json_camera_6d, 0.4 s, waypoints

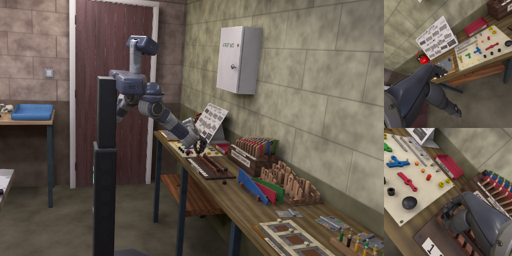R 44 156 2328, -8 96 27, 78 -11 61, 13, tips 15 32 124, 24 60 125, 6 60 125, -10 43 56, -22 42 51. L -341 -156 2545, -8 97 21, -83 6 -56, 96, tips 15 12 123, 21 -106 124, 4 -106 125, -13 -107 122, -28 -104 102. Base. Camera 710, 7 -97 -22
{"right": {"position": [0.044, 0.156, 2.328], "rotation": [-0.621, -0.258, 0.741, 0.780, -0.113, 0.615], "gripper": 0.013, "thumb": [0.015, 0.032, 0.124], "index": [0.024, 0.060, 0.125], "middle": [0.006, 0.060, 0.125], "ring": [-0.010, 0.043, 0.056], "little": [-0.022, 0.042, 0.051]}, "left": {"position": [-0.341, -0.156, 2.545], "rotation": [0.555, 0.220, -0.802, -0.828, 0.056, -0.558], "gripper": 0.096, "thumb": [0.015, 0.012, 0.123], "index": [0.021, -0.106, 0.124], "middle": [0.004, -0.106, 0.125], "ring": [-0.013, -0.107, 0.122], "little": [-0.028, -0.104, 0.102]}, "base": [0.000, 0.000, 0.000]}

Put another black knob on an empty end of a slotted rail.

{"right": {"position": [0.043, 0.160, 2.329], "rotation": [-0.621, -0.257, 0.741, 0.781, -0.112, 0.615], "gripper": 0.000, "thumb": [0.016, 0.049, 0.118], "index": [0.022, 0.052, 0.122], "middle": [0.006, 0.052, 0.122], "ring": [-0.010, 0.044, 0.055], "little": [-0.021, 0.041, 0.051]}, "left": {"position": [-0.342, -0.156, 2.545], "rotation": [0.555, 0.220, -0.802, -0.828, 0.056, -0.558], "gripper": 0.096, "thumb": [0.015, 0.012, 0.123], "index": [0.021, -0.106, 0.124], "middle": [0.004, -0.106, 0.125], "ring": [-0.013, -0.107, 0.122], "little": [-0.028, -0.104, 0.102]}, "base": [0.000, 0.000, 0.000]}
